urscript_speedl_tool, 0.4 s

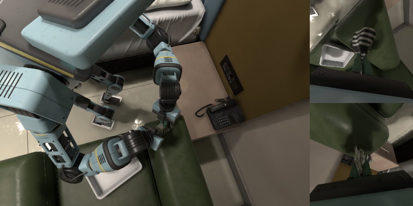R 64 764 113, 45 85 26, -81 26 53, 9. L 91 755 156, 0 90 -44, 80 -26 -53, 6. Camera 1049, 6 94 33, 100 -6 0

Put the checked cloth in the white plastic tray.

speedl(in_tool([0.001, 0.000, 0.000, 0.00, 0.00, 0.00]), a=5) # right
rq_move(242) # right
speedl(in_tool([0.000, 0.000, 0.000, 0.00, 0.00, 0.00]), a=5) # left
rq_move(149) # left
